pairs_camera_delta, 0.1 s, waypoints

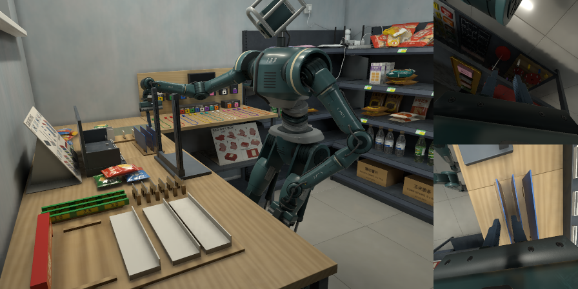R -328 -103 1606, 11 99 13, -89 16 -42, 25. L 227 366 1278, -43 89 17, 61 42 -67, 34. Base. Camera 1274, -4 -96 -28

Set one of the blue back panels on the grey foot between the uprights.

R: position x=+2 y=+36 z=+13 rotation rx=-0.3 ry=-0.3 rz=-0.2 | L: position x=+1 y=+1 z=-1 | base forward=+0 left=+0 turn_left=+0.1
